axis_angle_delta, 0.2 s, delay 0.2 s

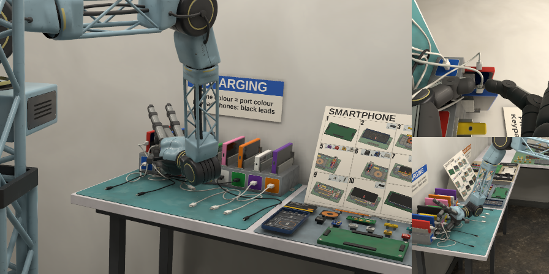R 814 -199 100, 78 63 2, -1 -3 100, 14, tips 0 -21 158, 30 122 159, 0 17 160, -30 125 157. Camera -938 -542 495, 97 10 -20, 12 -99 5

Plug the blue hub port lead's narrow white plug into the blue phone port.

position: 0.2 0.2 0.4; rotation: 0.99 -0.11 -0.03 0.5; gripper: 0.0; thumb: 0.0 0.6 -0.2; index: 0.0 0.1 -0.2; middle: 0.0 -0.9 -0.3; ring: 0.0 -0.1 0.1
